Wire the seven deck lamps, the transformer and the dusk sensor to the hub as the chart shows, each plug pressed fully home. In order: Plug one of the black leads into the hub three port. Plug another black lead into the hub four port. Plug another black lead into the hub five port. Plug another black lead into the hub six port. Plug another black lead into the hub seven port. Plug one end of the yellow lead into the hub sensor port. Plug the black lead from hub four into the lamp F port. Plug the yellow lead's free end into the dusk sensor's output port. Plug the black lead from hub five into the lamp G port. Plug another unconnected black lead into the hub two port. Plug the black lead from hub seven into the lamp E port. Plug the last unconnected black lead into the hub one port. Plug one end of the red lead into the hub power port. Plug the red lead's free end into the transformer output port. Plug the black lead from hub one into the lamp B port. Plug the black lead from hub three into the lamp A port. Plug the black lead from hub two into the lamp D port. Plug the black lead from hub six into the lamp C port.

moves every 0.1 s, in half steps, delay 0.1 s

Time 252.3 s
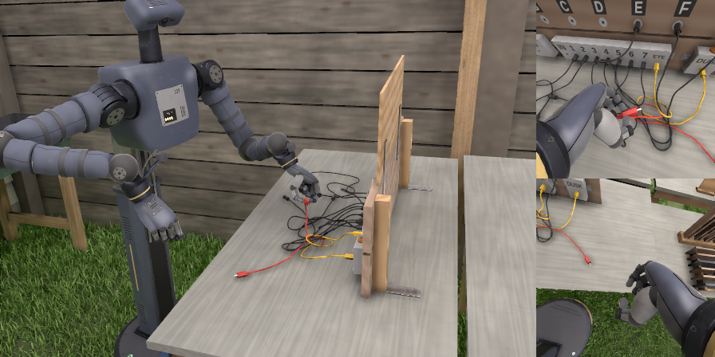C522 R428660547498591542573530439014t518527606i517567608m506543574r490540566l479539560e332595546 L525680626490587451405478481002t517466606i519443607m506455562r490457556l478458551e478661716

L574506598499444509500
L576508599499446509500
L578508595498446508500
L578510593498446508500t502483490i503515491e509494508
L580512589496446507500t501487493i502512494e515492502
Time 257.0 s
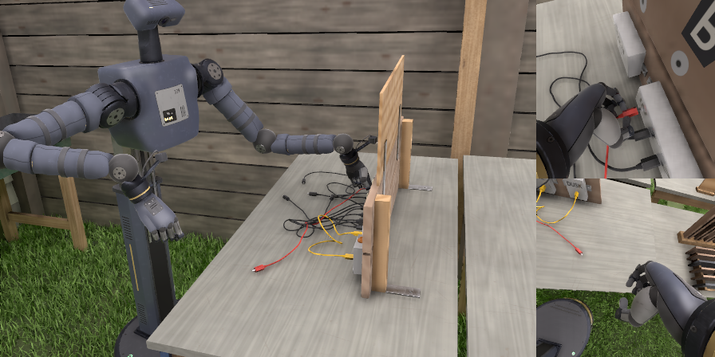C522 R428660547497591542573530439014t518527606i517567608m506543574r490540566l479539560e332595546 L588696680533583456474463411003t518467607i520443607m506454562r490457556l478458551e492652712

L517498491t503485492i501512493
L518498490t504483490i503514492
L520498491t504481489i503516490
L520498491t505480489i504518489
L518498492t505480488i504519488
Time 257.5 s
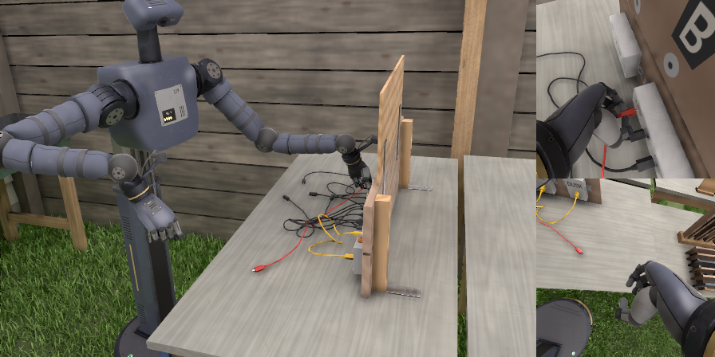C522 R428660547498591542574530439014t518527606i517567608m506543574r490540566l479539560e332595546 L590696679533583456474463411002t516465605i519442607m506454563r490457556l478458551e494651710

hold
Lt505480489
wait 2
L505500496t503490495i502511494
L500500500t501500500i500501500
L500502500t500502500i500499500
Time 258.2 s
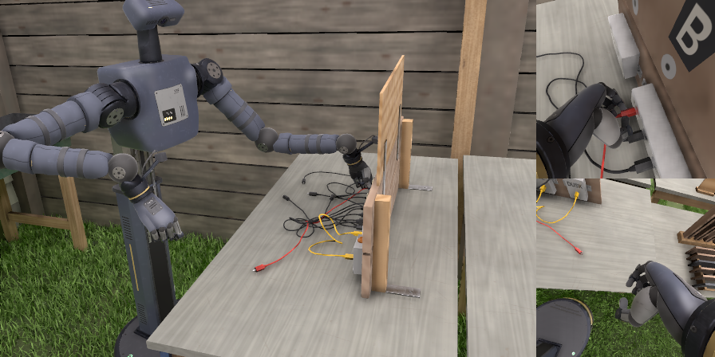C522 R428660547498591542573530439014t518527606i517567608m506543574r490540566l479539560e332595546 L591696679533583456474463411002t516465605i518442607m506454563r490457556l478458551e494651710

Lt500503500i500498500
Lt500504500i500497499
R502500501 L499500502t500507501i499493500m500501503r500501502l500501501
L495496504t501507501i499492500m500501506r500503503l501502504
L493488508t501503500i499495500r500502506l501501503
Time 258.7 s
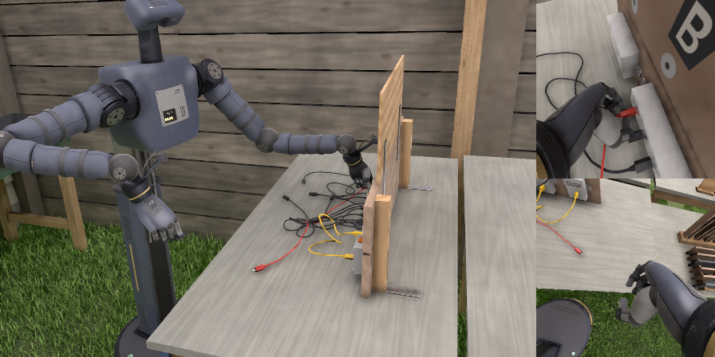C522 R428660547497591542573530439014t518527606i517567608m506543574r490540566l479539560e332595546 L591696679533583455474463411009t516470606i518438607m506455563r490457556l478458551e494651710

L487474511500502500500t501500500m500500506r500501504l501502505
L476464513500506500500m500501505r500500503l500500503
L459458503503518499500m500501505r500500502l500500503e479510543
L441454486504530498500r500500502l500500502
L425458465505540496500r500500502
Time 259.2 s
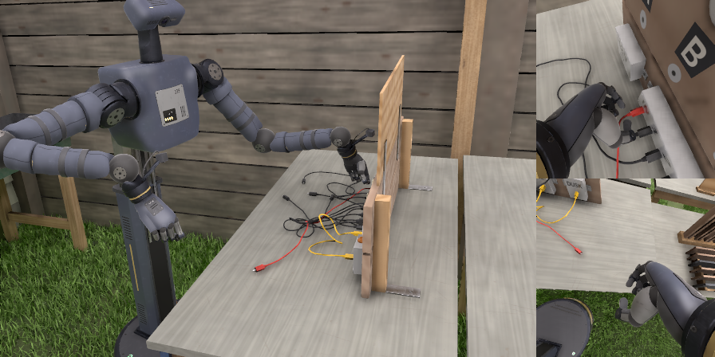C522 R428660547497591542573530439014t518527606i517567608m506543574r490540566l479539560e332595546 L586690681531583454471463412014t517473606i517433607m506456572r490460562l478460557e491653716

R498500499 L416466445506548494500r500500502
L415476428506550494500r500500502l501500501e472512528
L417482420505550496500r500500502e480508518
L419486417505550496500l500501501e485506510
L421488414504552493500l500501501
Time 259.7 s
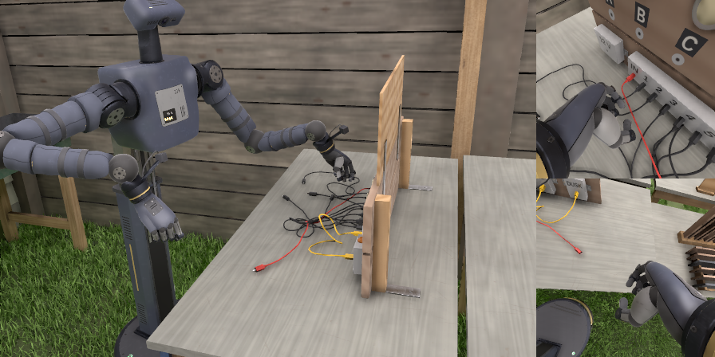C522 R428660547497591542573530439014t518527606i517567608m506543574r490540566l479539560e332595546 L563680665514585449433471432013t517473606i517433607m506457574r490460565l479460559e482657725

L424490413502552492500
L425492411501550494500
L426496409500550493500
L426500409500550493500e502502485
L426504409500550493500e507500481
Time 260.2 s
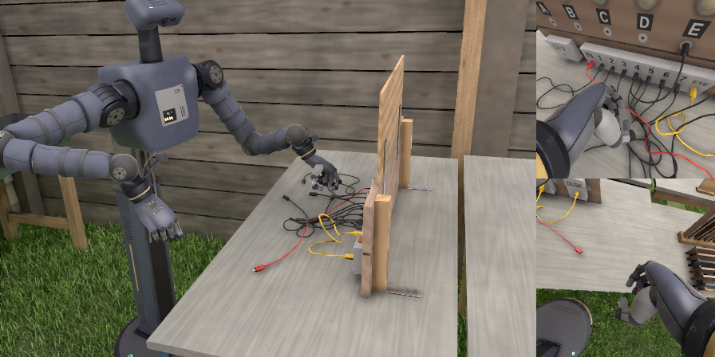C522 R428660547497591542573530439014t518527606i517567608m506543574r490540566l479539560e332595546 L543678643497587450409477466013t517473606i517433607m506457574r490460566l479461560e480659723

L429506409498550492500
L429508409498550492500
L428510406497550493500
L428512406495550492500
L430514407495550492500
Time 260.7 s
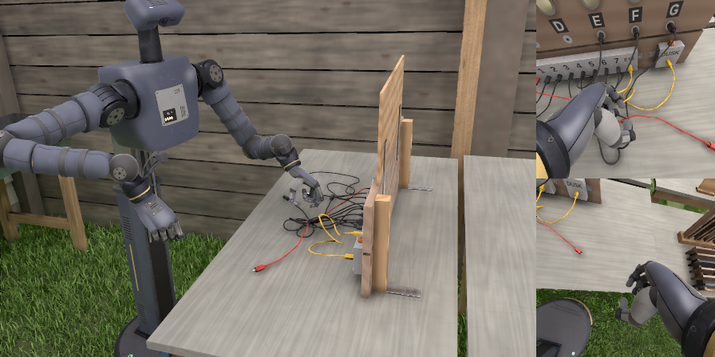C522 R428660547497591542573530439014t518527606i517567608m506543574r490540566l479539560e332595546 L523679618481587455402485512013t517473606i517433607m506457574r490460566l479461560e481659714

L430516407494550494500e511496453
L431520408494550494500e514492450
L434528412494548494500e510492448
L436538416491548495500
L445552428492546498500
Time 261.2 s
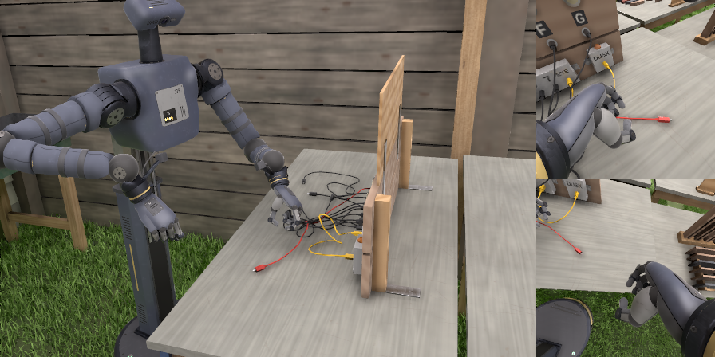C522 R428660547497591542573530439014t518527606i517567608m506543574r490540566l479539560e332595546 L501685590466587465420493560013t517473606i517433607m506457574r490460566l479461560e484658700

L458560445492542498500
L476556467494532499500
L489542484497520498500
L496522495497510498500
hold
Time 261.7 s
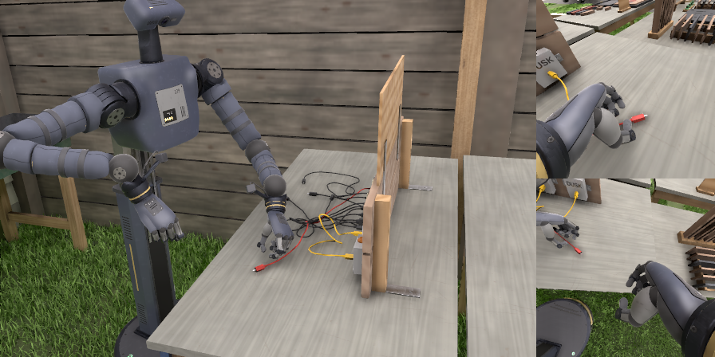C522 R428660547497591542573530439014t518527606i517567608m506543574r490540566l479539560e332595546 L491698578458587473444498583013t517473606i517433607m506457574r490460566l479461560e486655690

hold
hold
L488520493502500501500
L476538486502500504500
L477540488
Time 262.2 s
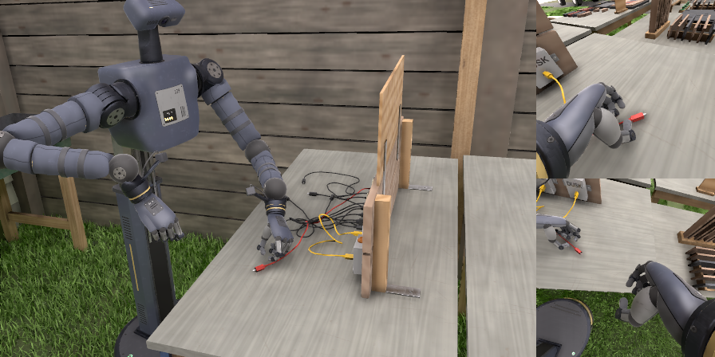C522 R428660547497591542573530439014t518527606i517567608m506543574r490540566l479539560e332595546 L491700577458587474446499584013t517473606i517433607m506457574r490460566l479461560e485656689

L488532493
L497526498
L500518500
L501510503
Li500500501
